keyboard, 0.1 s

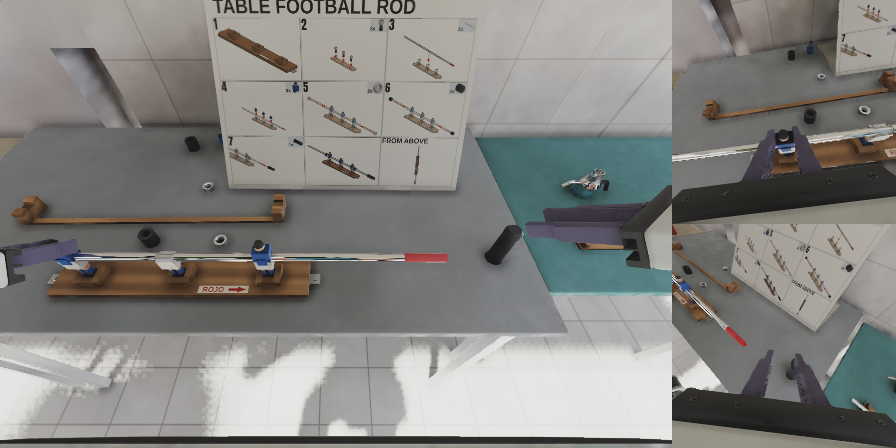R 331 364 288, -40 71 58, 82 0 57, 38. L -496 433 289, -1 70 71, 100 1 0, 31. Base. Head 0 52. Camera 1352, 0 79 62, 100 0 0

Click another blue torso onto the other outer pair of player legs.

L> r1 x31
